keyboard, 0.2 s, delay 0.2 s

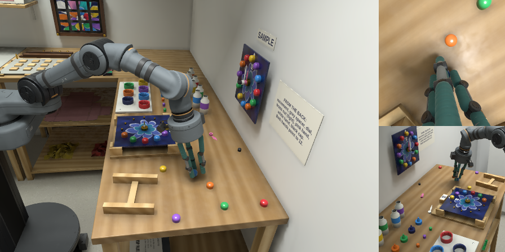R 58 567 650, 26 96 -5, 30 -13 -95, 28. Camera 591, 3 52 85, 100 -6 0

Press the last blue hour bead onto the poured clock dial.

> a34 r13 w25 x10
